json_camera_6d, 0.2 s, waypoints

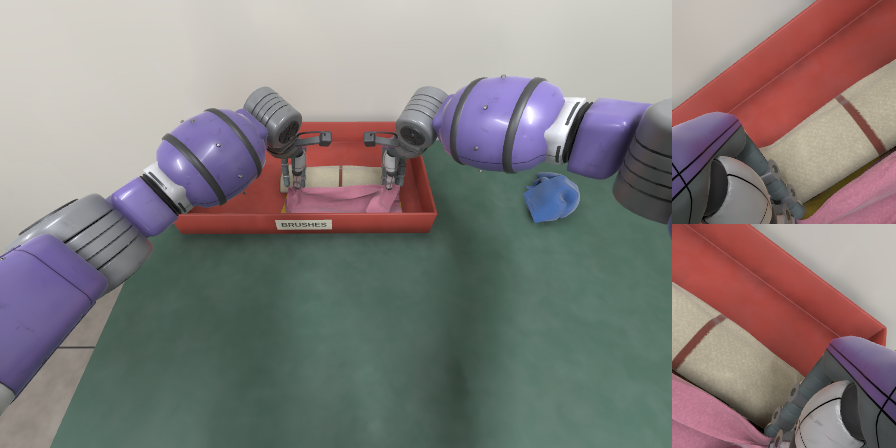R 118 -93 663, -1 73 68, -1 -68 73, 0, tips 14 42 124, 21 51 126, 2 50 125, -13 47 122. L -83 -93 662, 0 73 68, 1 68 -73, 0, tips 12 -45 123, 22 -48 125, 7 -55 126, -13 -47 122. Base. Head 0 54. Camera 549, 0 -59 -81
{"right": {"position": [0.118, -0.093, 0.663], "rotation": [-1.000, 0.003, -0.012, -0.011, -0.684, 0.729], "gripper": 0.000, "thumb": [0.014, 0.042, 0.124], "index": [0.021, 0.051, 0.126], "middle": [0.002, 0.050, 0.125], "ring": [-0.013, 0.047, 0.122]}, "left": {"position": [-0.083, -0.093, 0.662], "rotation": [1.000, -0.004, 0.004, 0.006, 0.682, -0.731], "gripper": 0.000, "thumb": [0.012, -0.045, 0.123], "index": [0.022, -0.048, 0.125], "middle": [0.007, -0.055, 0.126], "ring": [-0.013, -0.047, 0.122]}, "base": [0.000, 0.000, 0.000], "head": [0.001, 0.944]}

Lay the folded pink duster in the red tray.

{"right": {"position": [0.118, -0.087, 0.678], "rotation": [-1.000, 0.003, -0.012, -0.011, -0.709, 0.705], "gripper": 0.000, "thumb": [0.021, 0.080, 0.102], "index": [0.018, 0.025, 0.113], "middle": [0.005, 0.039, 0.119], "ring": [-0.013, 0.048, 0.122]}, "left": {"position": [-0.083, -0.086, 0.678], "rotation": [1.000, -0.004, 0.004, 0.006, 0.707, -0.707], "gripper": 0.000, "thumb": [0.020, -0.080, 0.102], "index": [0.019, -0.026, 0.113], "middle": [0.005, -0.041, 0.118], "ring": [-0.013, -0.048, 0.122]}, "base": [0.000, 0.000, 0.000], "head": [-0.001, 0.944]}
